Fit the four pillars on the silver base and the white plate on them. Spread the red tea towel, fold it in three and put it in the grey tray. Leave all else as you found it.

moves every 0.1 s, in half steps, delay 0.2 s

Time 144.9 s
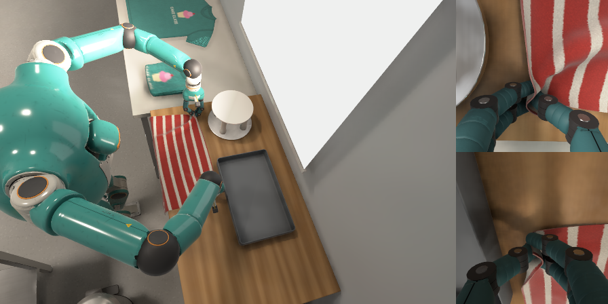C560 R511758346509597520404514476000t500499644i512501647m488504646e477661278 L489758441504599483403500476000t500504646i512498647m488494647e420700487

hold
hold
hold
hold
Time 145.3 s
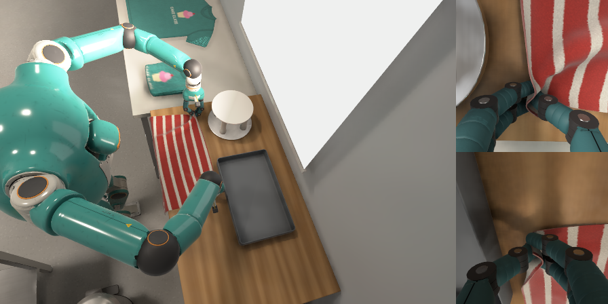C560 R511758346509597520404514476000t500499644i512501647m488504646e477661278 L489758441504599483403500476000t500504646i512498647m488494647e420700487

hold
hold
hold
hold
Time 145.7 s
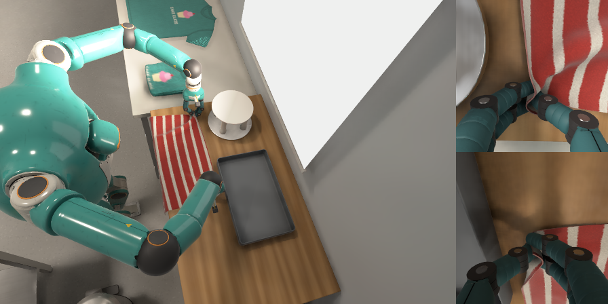C560 R511758346509597520404514476000t500499644i512501647m488504646e477661278 L489758441504599483403500476000t500504646i512498647m488494647e420700487

hold
hold
hold
hold
